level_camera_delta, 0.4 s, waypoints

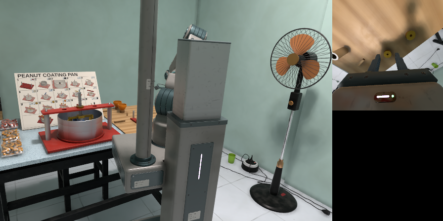R 47 439 1434, 0 100 0, 8 0 100, 42. Base. Camera 489, 2 29 96, 100 -7 0

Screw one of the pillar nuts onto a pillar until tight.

R501525499 B500500500
